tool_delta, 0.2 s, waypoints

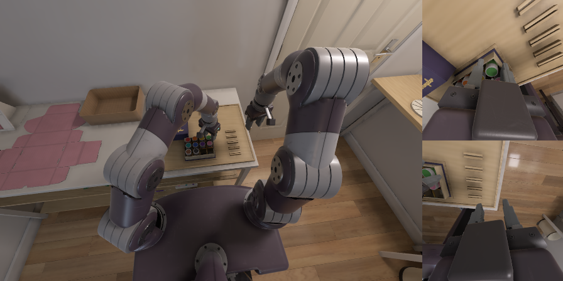R 191 565 423, -1 100 1, 92 0 40, 44. L -8 679 434, 0 100 1, 79 0 -62, 40. Base. Camera 746, 0 86 52, 100 0 0

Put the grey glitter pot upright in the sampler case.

R500499500500500500500 L528470467501508493504 B500500500
